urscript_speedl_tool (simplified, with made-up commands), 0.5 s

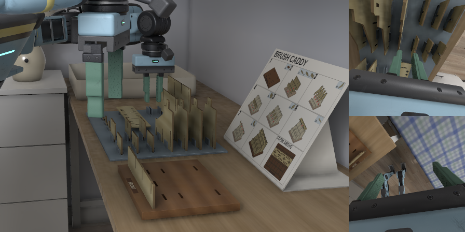R -93 158 733, 0 100 1, -10 1 -99, 110. L -55 311 1463, -1 100 0, -96 -1 -26, 22. Base. Camera 1200, 0 24 97, 100 -2 0

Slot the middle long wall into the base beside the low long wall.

right: speedl(in_tool([0.000, 0.000, 0.000, 0.00, 0.00, 0.00]), a=5)
right: rq_move(0)
left: speedl(in_tool([-0.225, -0.090, -0.018, 0.00, 0.00, 0.00]), a=5)
left: rq_move(203)
set_base([0.000, 0.000, 0.000])
